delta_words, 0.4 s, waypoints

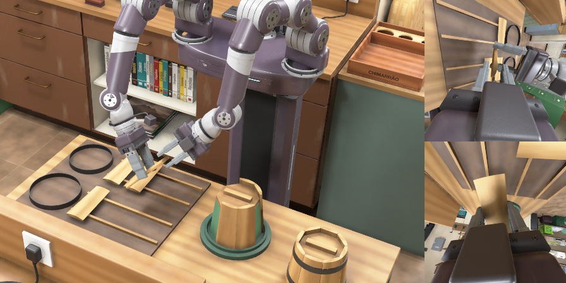R -145 1212 1524, 42 81 -41, 33 28 90, 53. L -88 1161 1519, -72 69 4, -61 -66 43, 28. Base. Camera 2149, 2 59 81, 100 -3 0

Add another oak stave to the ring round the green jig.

R right 0 close 10 L left 1 down 2 away 1 tipaway 0 close 28 B500500500
